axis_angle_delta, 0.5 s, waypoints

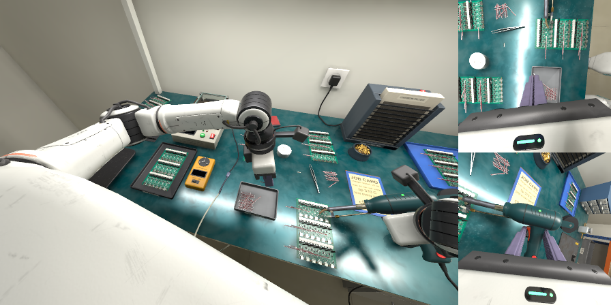R 447 -295 119, 51 -40 -76, 33 -72 61, 44. L 423 44 77, 10 -26 -96, -92 -39 1, 1. Base. Head 27 50. Camera 139 35 518, 57 29 -76, 45 -89 0

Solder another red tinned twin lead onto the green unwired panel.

right position: 0.1 0.0 0.1; rotation: 0.96 -0.17 -0.23 0.4; gripper: 3.8
left position: -0.4 -12.5 -2.8; rotation: 0.17 0.04 -0.99 10.5; gripper: 0.3
base: -0.1 0.0 0.0
head: -0.2 0.0
